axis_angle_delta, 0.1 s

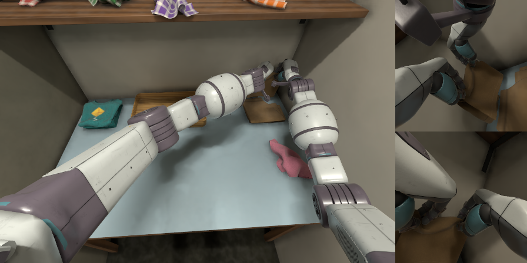R 980 -350 989, 67 11 -73, 73 -25 64, 2, tips 22 49 152, 30 72 154, 6 71 154. L 947 -240 987, 65 8 -75, -62 63 -47, 0, tips 23 -51 151, 30 -72 154, 6 -72 154. Base. Camera 124 6 1528, 63 5 -78, 8 -100 0

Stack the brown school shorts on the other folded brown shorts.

right position: 0.0 0.0 0.0; rotation: 0.18 -0.98 -0.06 0.1; gripper: 0.0; thumb: 0.1 1.7 -0.6; index: -0.1 -1.4 -0.5; middle: 0.0 -0.6 -0.3
left position: 0.0 0.0 0.0; gripper: 0.0; thumb: 0.1 -1.6 -0.6; index: -0.1 1.4 -0.5; middle: 0.1 0.6 -0.3
base: 0.0 0.0 0.0
